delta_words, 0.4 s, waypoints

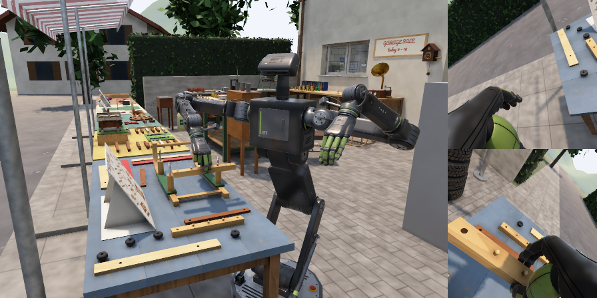R -85 423 1277, -1 100 -2, 38 -2 -92, 26, tips 15 26 124, 23 68 125, 6 67 125, -10 41 57, -21 40 52. L 352 282 970, 0 100 0, 69 0 72, 96, tips 15 12 123, 21 -106 124, 4 -106 125, -13 -107 122, -28 -104 102. Base. Camera 592, 0 25 97, 100 0 0

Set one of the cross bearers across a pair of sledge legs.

R left 35 up 38 away 77 tipright 1 close 15t503528490i498486496m500485494r499501499l500501500 L up 1 away 1 tipaway 0 B500500500
